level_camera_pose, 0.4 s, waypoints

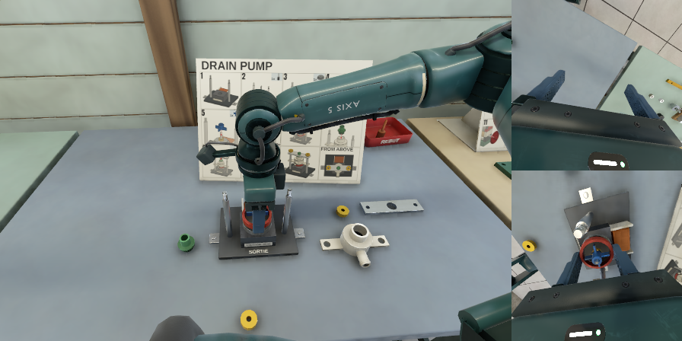R 3 385 307, 0 100 0, -7 0 100, 57. L -436 250 180, 0 100 0, -96 0 -27, 110. Base. Head -16 42. Camera 1265, 0 67 75, 100 0 0
R501596327500600500493500600057 L391563295500600500404500473110 B500500500 E500500

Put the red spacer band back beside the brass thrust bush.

R501598327499600500493500600047
